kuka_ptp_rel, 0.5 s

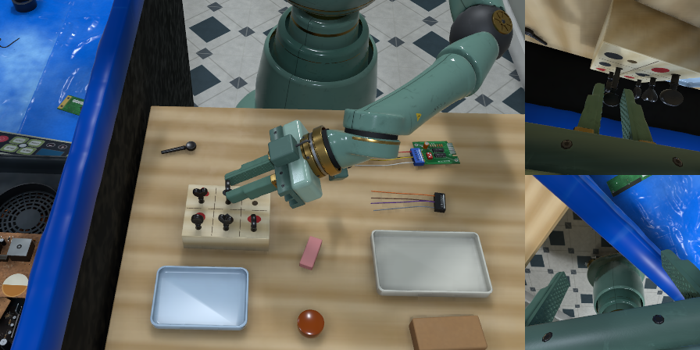R joints 125 22 -100 91 -104 107 -147, 520 -78 204, 0 0 -100, 0 -100 0, 110. L joints 67 41 -46 65 118 -57 -37, 717 247 73, 56 -67 -49, 76 65 -3, 21. Torso joints 227. Camera 1094 542 721, -51 -34 -79, -57 82 2

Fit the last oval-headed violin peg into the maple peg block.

L: PTP_REL {A1 -1.03, A2 -0.80, A3 0.55, A4 -1.30, A5 0.17, A6 0.32, A7 -1.94}
L: GRIP(0.0)
